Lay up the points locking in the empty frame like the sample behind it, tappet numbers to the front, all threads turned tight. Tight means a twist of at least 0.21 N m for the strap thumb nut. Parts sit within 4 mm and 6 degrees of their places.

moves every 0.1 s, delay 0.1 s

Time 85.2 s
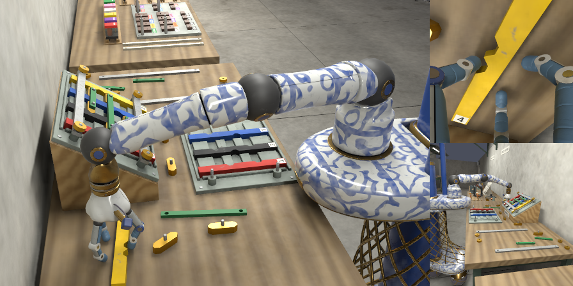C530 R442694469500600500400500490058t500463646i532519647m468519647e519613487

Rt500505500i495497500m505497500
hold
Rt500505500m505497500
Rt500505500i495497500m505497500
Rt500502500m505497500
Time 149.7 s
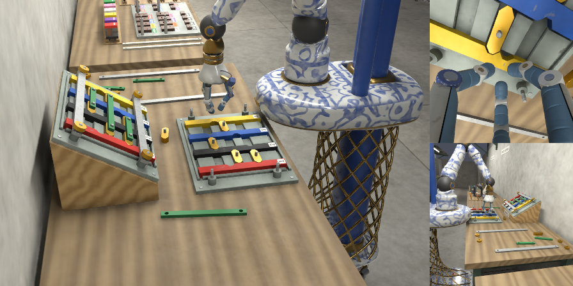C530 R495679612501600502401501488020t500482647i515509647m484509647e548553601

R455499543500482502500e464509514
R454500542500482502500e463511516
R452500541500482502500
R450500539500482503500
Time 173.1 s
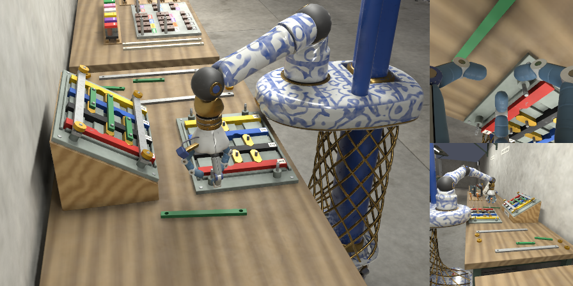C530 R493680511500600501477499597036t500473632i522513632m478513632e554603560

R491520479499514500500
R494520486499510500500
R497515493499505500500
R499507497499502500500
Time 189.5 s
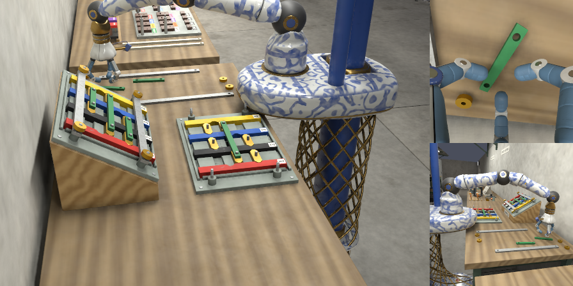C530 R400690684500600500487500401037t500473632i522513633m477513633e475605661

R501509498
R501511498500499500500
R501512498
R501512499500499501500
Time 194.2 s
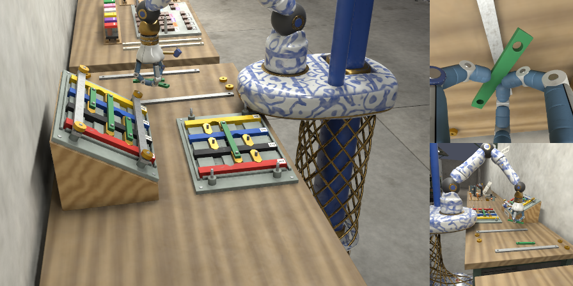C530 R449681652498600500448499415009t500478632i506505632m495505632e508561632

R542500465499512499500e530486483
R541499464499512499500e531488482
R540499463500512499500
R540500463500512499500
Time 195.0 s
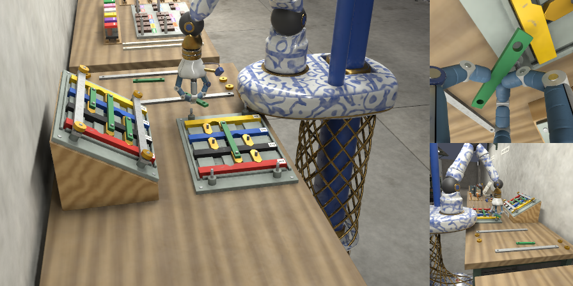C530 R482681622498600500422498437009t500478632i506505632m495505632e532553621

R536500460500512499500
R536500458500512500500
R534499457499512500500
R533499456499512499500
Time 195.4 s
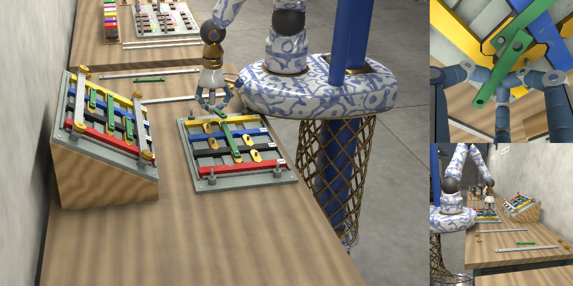C530 R497681604497600500412498452009t500478632i506505632m495505632e546553615

R532500456500512499500e531509484
R531500455500512500500e532511483
R531500455499512500500e529512485
R527504459499511499500e524514484
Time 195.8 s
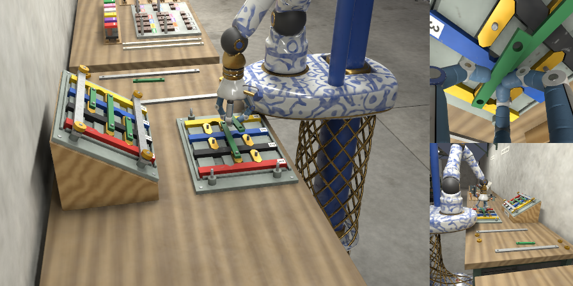C530 R512681581497600500404497471009t500478632i506505632m495505632e563558607

R522508465499509499500
R514509476499506500500
R506507488
R501503496
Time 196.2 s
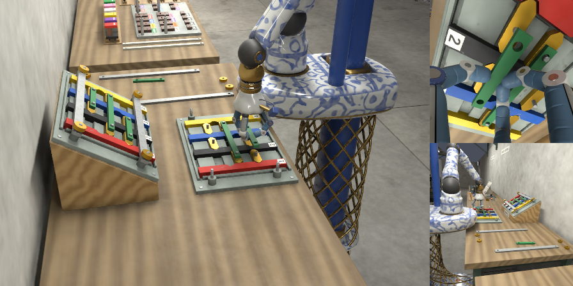C530 R521685568497600499402497482009t500478632i506505632m495505632e569563601

hold
hold
hold
R500502500
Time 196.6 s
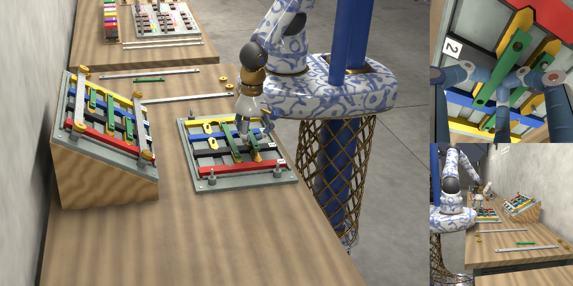C530 R521685568497600499402497482009t500478632i506505632m495505632e568563601

R500504500500499502500
R500505500
R500504501500499501500
R499504500
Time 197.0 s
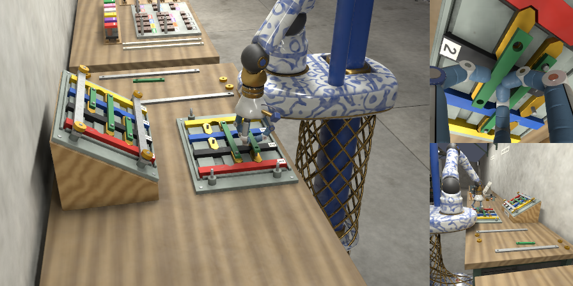C530 R521687568495600499402495481009t500478632i506505632m495505632e569564600

R500504500
R500504500
R500504501
R499504500
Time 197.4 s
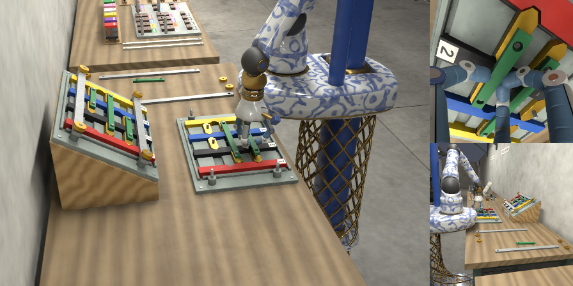C530 R520689568495600499402495481009t500478632i506505632m495505632e568565599

R500504500
R500504500
hold
hold
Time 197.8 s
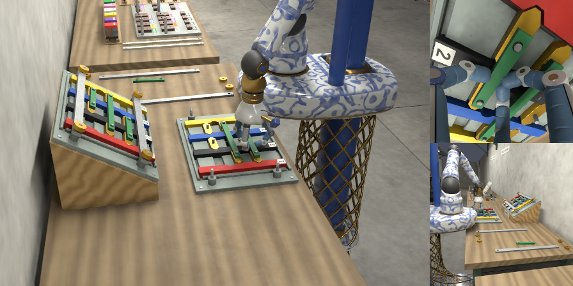C530 R520691568495600499402495481009t500478632i506505632m495505632e568566598

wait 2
R500501500t500507497i492495494m507494494
Rt500499500i499500500m501500500
Ri501500500m499500500
R500500500t500498500i501501500m499501500
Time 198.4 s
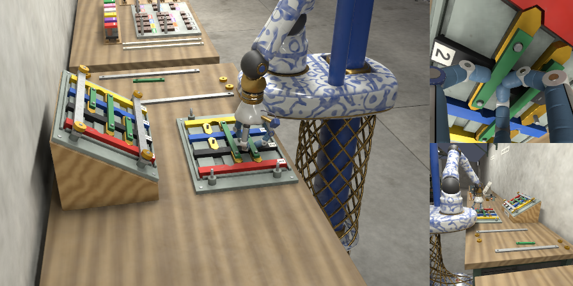C530 R520691568495600499402495481011t500477632i507506632m494506633e567566598

R501498500t500498500i502501500m498501500
R501496501t500497500i502501500m498501500
R501494501t500493500i510505500m490505499
R501493500t500496500i511505500m488505499
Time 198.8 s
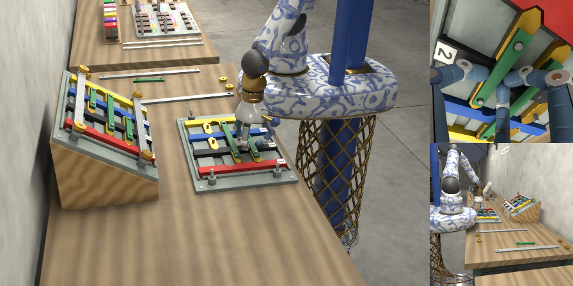C530 R521689568495600499402495481019t500473632i511508632m490508633e568565599

R500492500t500500501m490504500
R500492501t500504500
R501493501t500505500i502500500
R501495500t500504500
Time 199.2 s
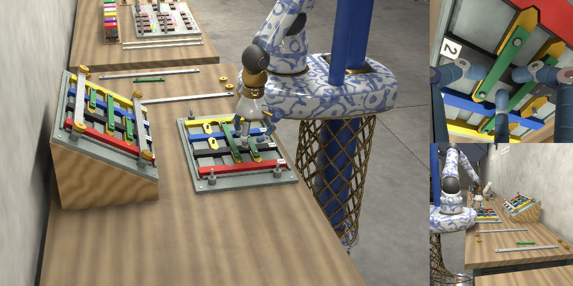C530 R521686568495600499402495481031t500474632i519512632m481512632e569564601

R500497500m499500500
R500499500
hold
hold
R497497504500501500500t500498500i503502500m497501500
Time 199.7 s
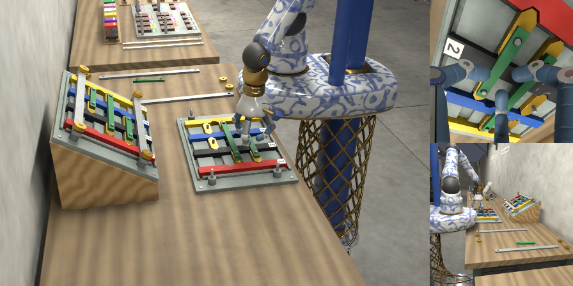C530 R521686568495600499402495481030t500476633i520511632m480512633e569563602

R494494510500503500500t500497500
R485491522499508500500e496492509
R477491535499513500500t500499500
R471494545500516499500
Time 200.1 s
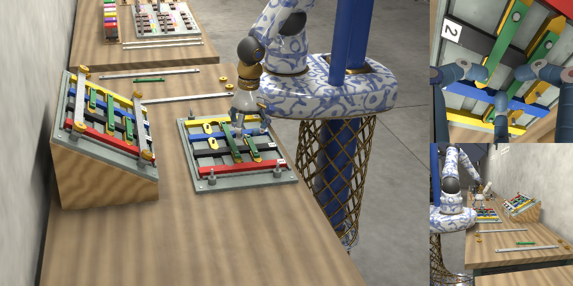C530 R517683575495600498401495489036t500474633i522513632m478513633e568561604

R467498550500518499500
R465499552500518500500
R466500552500518500500
R466500552500519499500e471498505
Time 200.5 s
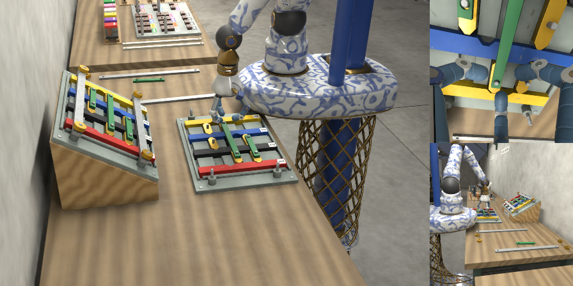C530 R501682600496600498402496519036t500474633i523513633m477513633e554555610

R466500552500519499500e470500504
R466500552500518500500e468502504
R466500553500518500500
R466500552500518500500
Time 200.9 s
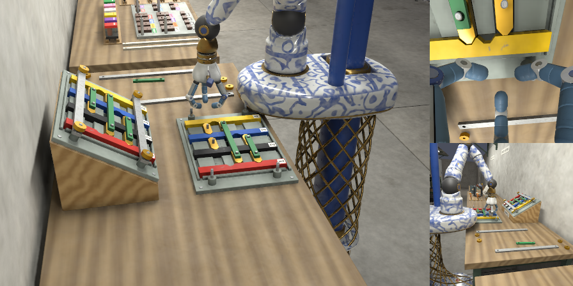C530 R489682620497600498409498542036t500474633i523513633m477513633e543555612

R466500552500518499500
R465500552501519499500
R465500553501519500500e461516505
R466500553500518500500e461517508
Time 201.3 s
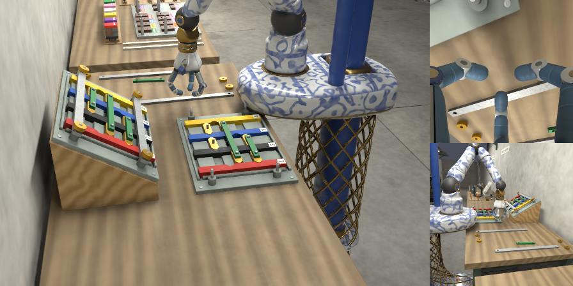C530 R472682645498600499427499569036t500474633i523513633m477513633e522561616

R467500553500518500500e460518512
R466500552500518500500e460520515
R466500552500518500500
R467500552501518500500
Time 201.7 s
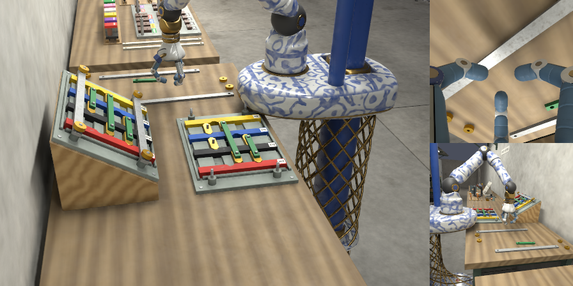C530 R458682668499600499448500586036t500474633i523513633m477513633e504569623

R467500553501519500500
R467501553500519500500
R467503552500518500500e466530530
R469511547500516500500
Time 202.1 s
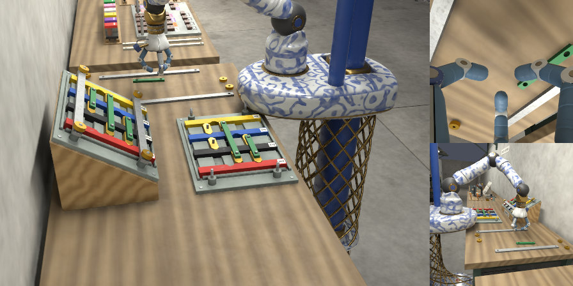C530 R446682689500600499471501596036t500474633i523513633m477513633e492577632

R474520540501514500500
R482520527501510500500
R490514514500505501500
R496506504500502502500
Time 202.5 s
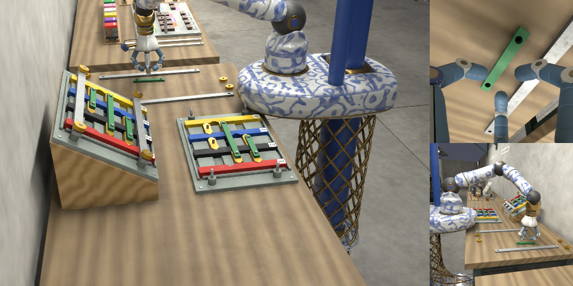C530 R436690704501600499489501599036t500474633i523513633m477513633e480592646

R499502500
hold
hold
R501504500
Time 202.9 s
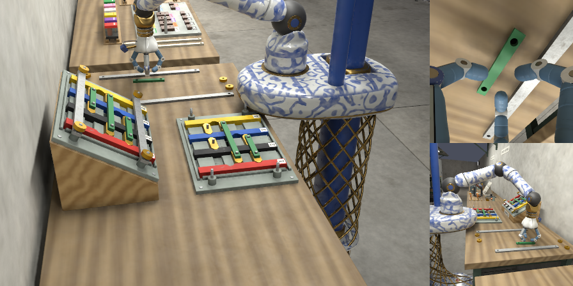C530 R436690704500600500490500599036t500474633i523513633m477513633e480592646

R502508500
R502510501
R502510501
R501510500
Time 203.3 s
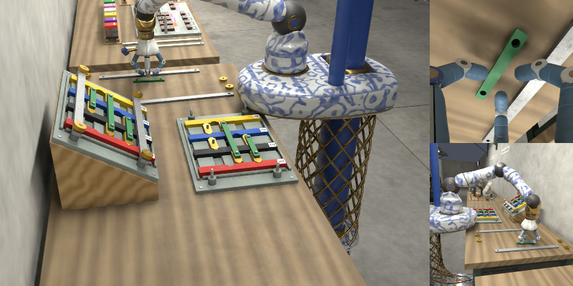C530 R437694705500600500490500599036t500474633i523513633m477513633e479594647

R500511499
R500510499
R500507500
R500503500
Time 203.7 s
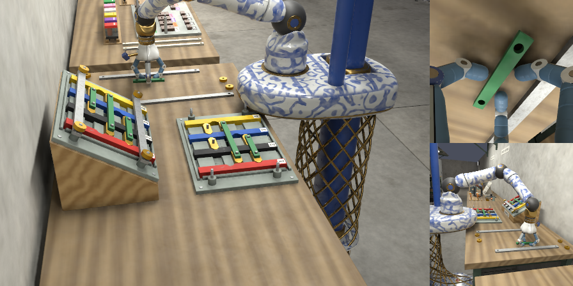C530 R437698705500600500490500599036t500474633i522513632m477513632e479596647

R500502500m500501501
Rt500504500i498499501m502500501
Rt500506500i496498501m504499501
Rm504498501
Rt500503500i496498501m504498501
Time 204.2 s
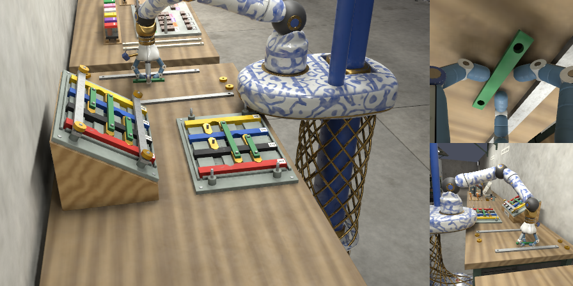C530 R437698705500600500490500599030t500478633i520512632m480512632e479596647

Rt500497500i496498501m504498501
Ri496498501m504498501
Ri496498500m504498500
Ri496497500m504498500
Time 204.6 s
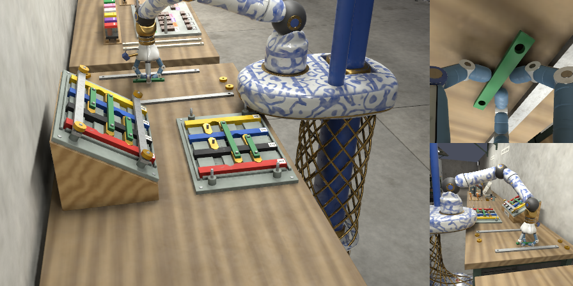C530 R437698705499600500490500599024t500476633i516509632m484509632e479596647

Ri496497500m504498500
Ri496498501m503498501
Ri496498501m503498501
Ri501500501m503498501
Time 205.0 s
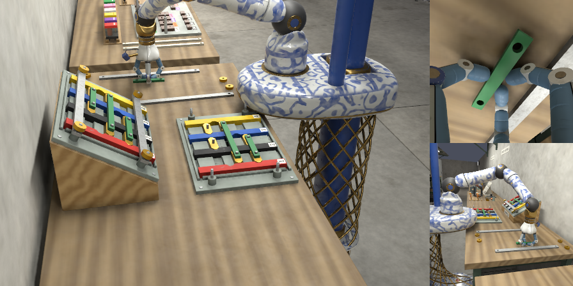C530 R437698705500600500490500599018t500476632i512507632m488507632e479596647

Rm504498500
Rm504498500
Rm504497500
hold
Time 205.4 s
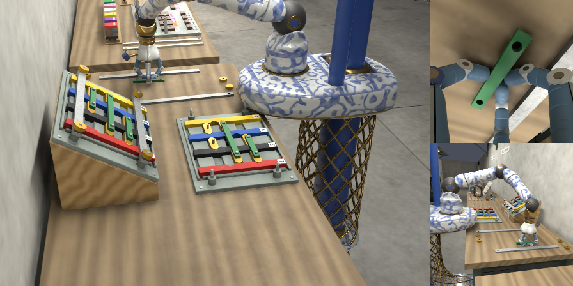C530 R437698705500600500490500599015t500476632i511506632m492505632e479596647

Rm503497500
Rt500505499i498499499m502498499
Rt500510496i492495494m507495494
Rt500514494i486492490m512492489
Rt500514493i487492490m513490488
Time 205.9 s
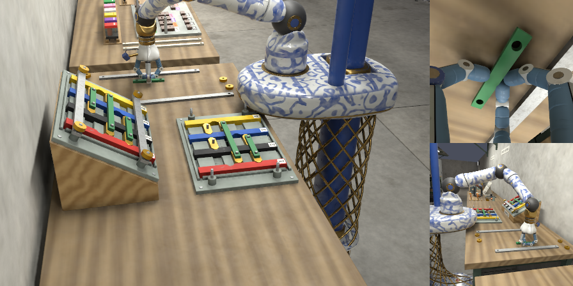C530 R437698705500600500490500599010t500478632i508506630m495505631e479596647

Rt500514493i487492490m513489488
hold
Rm512489488
hold
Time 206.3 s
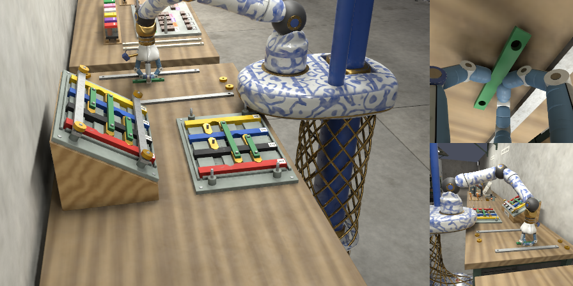C530 R437698705500600500490500599009t500479632i508506631m496506631e479596647

hold
R500498500
R501492499
R503478493500497500500e507488489
R507466485500494500500
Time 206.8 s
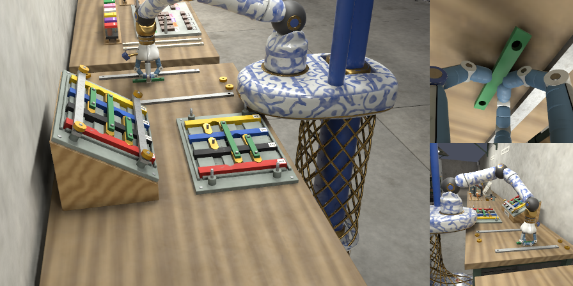C530 R437696704500600500489500599009t500479632i507506631m496506632e480593645

R513458472500489500500
R518458462500485500500
R522469454500483500500
R523482451500482500500e532472468
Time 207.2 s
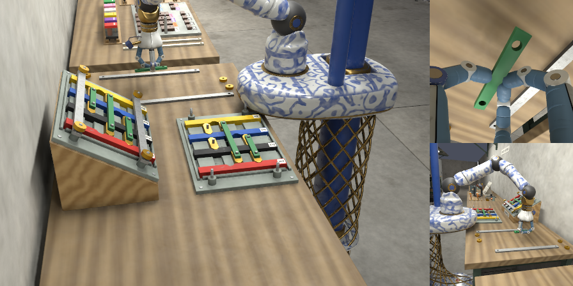C530 R442681694499600500475500597009t500479632i507506631m496506632e488581637

R523491450500481500500e531478471
R523497450500480499500e531480475
R524499450500480500500e532482479
R524500450499481500500e533483481
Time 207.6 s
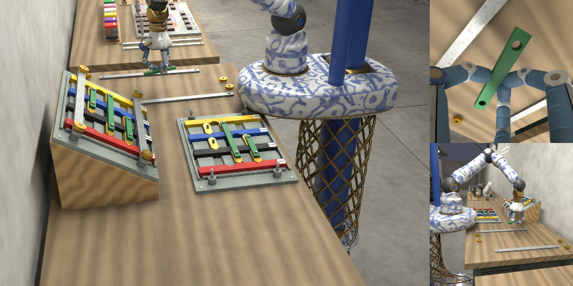C530 R453676670498600500446499584009t500479632i507506631m496506632e506568622

R524500450499481500500
R523499451500481500500
R523499451500482500500t500512494m512487487
R524499451500482500500e531490488
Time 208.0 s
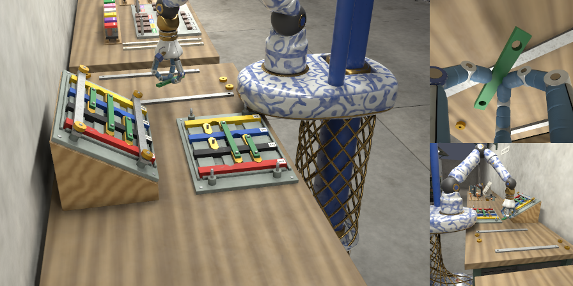C530 R463676648497600499424498565009t500479632i507506631m496506632e521561616

R524500451500481500500e530492489
R524500451500481500500e529493492
R523499452499481500500e528494494
R523499451499481500500
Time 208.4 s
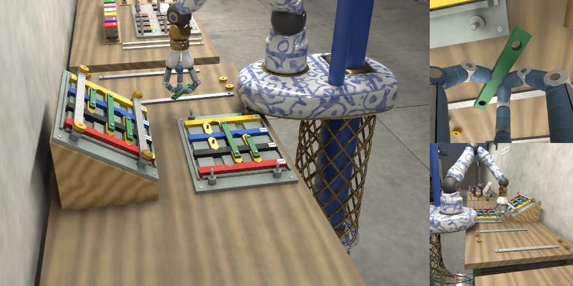C530 R471676629497600499410498544009t500479632i507506631m496506632e531559613

R523499451500481501500
R524500451500481501500
R524501452500481500500
R523505453499482500500e517505489
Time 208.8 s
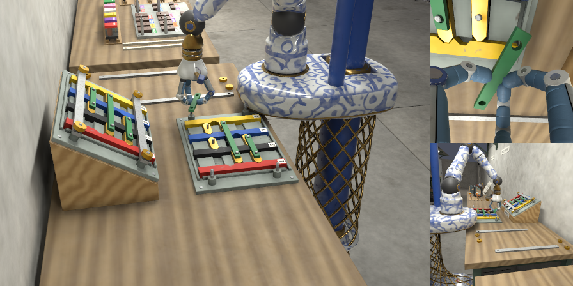C530 R481676607496600499402497517009t500479632i507506631m496506632e542557610

R520513457499484500500
R517520464500486500500
R511518477500491500500
R506512488499496500500
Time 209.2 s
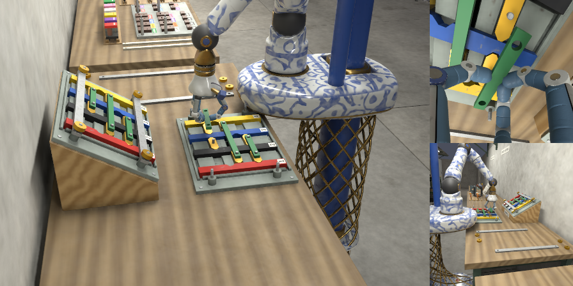C530 R490683587497600499401497490009t500479632i507506631m496506632e548562602

R502505496
R500501500499499500500
hold
hold
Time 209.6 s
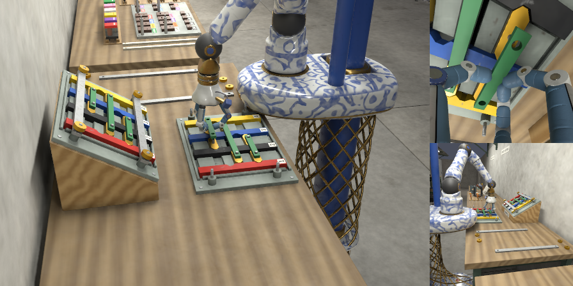C530 R491685585496600498401496488009t500479632i507506631m496506632e547563602

R500500500
R500502500500499501500
R500504501500498503500
R500505502500498503500
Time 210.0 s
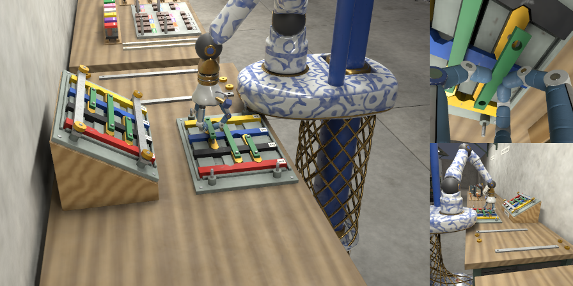C530 R491686585495600497401495487009t500479632i507506631m496506632e547563602

R501504502500499502500
R500504501
R500504500
R500504500
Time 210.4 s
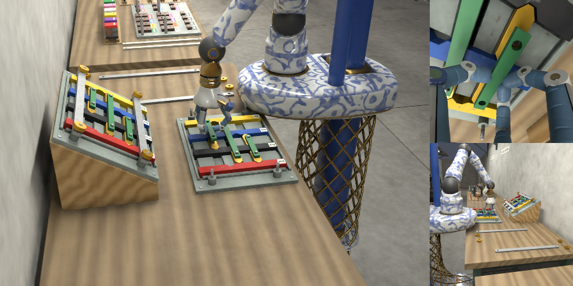C530 R491688586493600498401492485009t500479632i507506631m496506632e547564601

R500504500500500498500
R500504500500500495500m512486486
R499504500501500493500
R499503500502500493500
